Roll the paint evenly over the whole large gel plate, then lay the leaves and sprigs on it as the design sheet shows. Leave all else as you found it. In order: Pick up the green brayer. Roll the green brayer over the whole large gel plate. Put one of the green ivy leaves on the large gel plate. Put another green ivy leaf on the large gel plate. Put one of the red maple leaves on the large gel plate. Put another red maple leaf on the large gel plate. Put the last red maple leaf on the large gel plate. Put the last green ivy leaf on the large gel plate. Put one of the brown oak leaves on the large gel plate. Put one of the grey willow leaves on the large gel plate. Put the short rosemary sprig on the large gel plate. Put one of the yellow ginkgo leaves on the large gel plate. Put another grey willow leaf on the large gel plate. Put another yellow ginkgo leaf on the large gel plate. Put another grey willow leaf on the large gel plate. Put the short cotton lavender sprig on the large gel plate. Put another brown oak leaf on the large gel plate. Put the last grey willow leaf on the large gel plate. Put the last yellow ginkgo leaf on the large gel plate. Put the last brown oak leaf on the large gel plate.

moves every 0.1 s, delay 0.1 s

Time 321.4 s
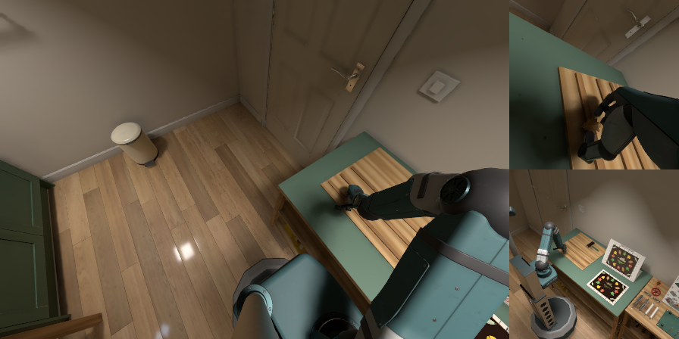C560 R607697320512599495532500595019t517522606i517569607m506543574e580561269 E558560

Rt501504500i501495500
Ri501495500
Ri500498500
Rt500501499i500499499m500500499
hold
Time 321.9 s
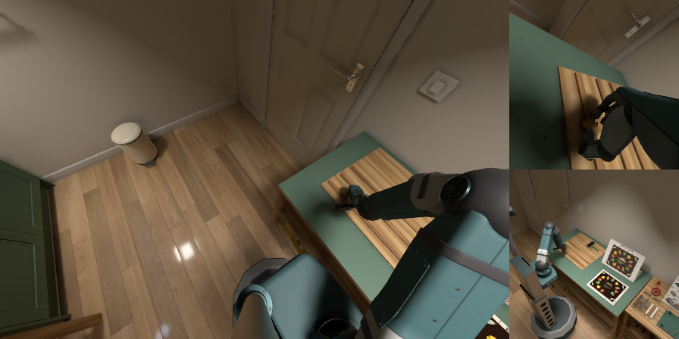C560 R607697320512599495532500595015t517524607i518565608m506543574e580561269 E558560

Rt499500499m500500498
Rm500500498
hold
hold
R500501500
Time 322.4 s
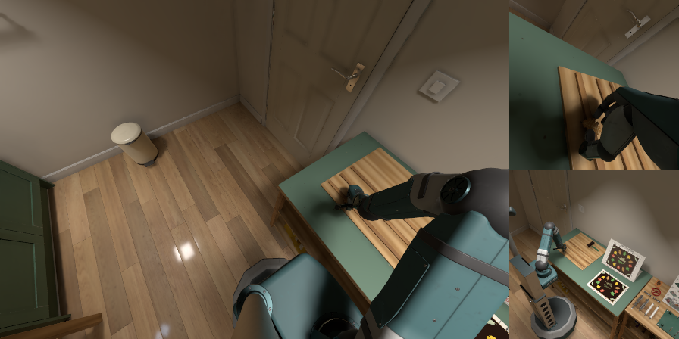C560 R607697320512599495532500595015t517524606i518565608m506543571e580561269 E558560

R500502500
hold
hold
R503490495501502500500
R507481487501504501500
